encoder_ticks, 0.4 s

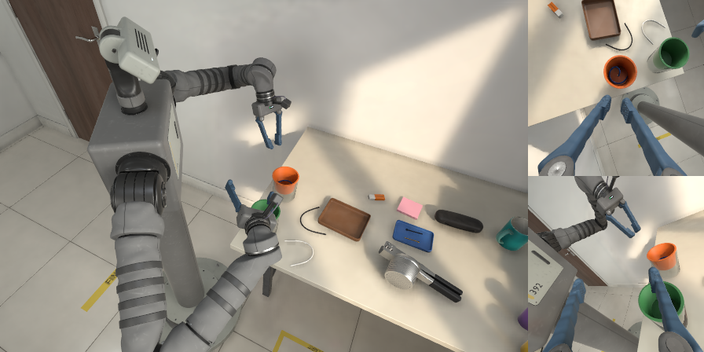R joints -4 67 -2 136 -66 62 -55, 316 -131 217, 0 97 -25, 91 -10 -40, 124. L joints 68 41 -51 128 -137 123 -26, 429 104 200, 15 -31 -94, -89 -46 2, 20. Camera 249 -767 944, 12 69 -72, 99 -15 2
2000,2811,2023,3600,1299,2753,1425,124,2818,2519,1469,3504,484,3450,1755,20

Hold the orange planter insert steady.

2285,2686,1712,3563,971,2661,1606,124,2939,2349,1268,3329,425,3522,1825,20
